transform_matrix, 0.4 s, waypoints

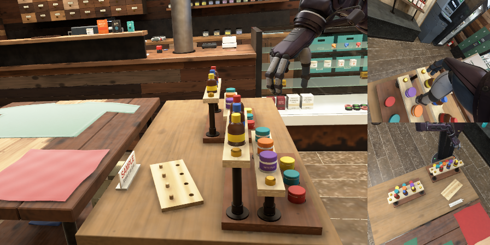R 418 -80 316, 1 -2 -100, 60 80 -1, 63, tips 12 1 105, 20 76 105, 5 77 105, -8 34 55, -18 33 50. Base. Camera 306 570 477, 47 -81 -34, -87 -48 -7
matrix: -0.803 0.596 0.008 0.418 0.596 0.803 -0.024 -0.080 -0.021 -0.014 -1.000 0.316; gripper: 0.063; thumb: 0.012 0.001 0.105; index: 0.020 0.076 0.105; middle: 0.005 0.077 0.105; ring: -0.008 0.034 0.055; little: -0.018 0.033 0.050
base: 0.000 0.000 0.000

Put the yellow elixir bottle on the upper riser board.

done
